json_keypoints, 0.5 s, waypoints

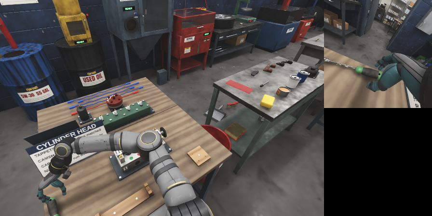R 445 333 85, -33 4 -94, 19 98 -3, 46, tips 13 10 104, 20 69 105, 5 69 105. Base. Camera 11 113 755, 64 -41 -65, -54 -84 0
{"arm": {"points": [483.9, 328.8, 198.8, 438.5, 300.6, 86.4, 451.2, 365.7, 84.5], "thumb": [12.5, 9.8, 104.2], "index": [20.1, 68.9, 105.5], "middle": [4.9, 68.7, 104.9]}, "base": [0.0, 0.0, 0.000]}

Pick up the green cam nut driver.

{"arm": {"points": [484.0, 366.3, 178.3, 443.5, 332.5, 65.5, 443.7, 399.1, 65.1], "thumb": [12.7, 9.6, 104.2], "index": [20.1, 68.7, 105.6], "middle": [4.9, 68.8, 104.9]}, "base": [0.0, -0.1, 0.000]}
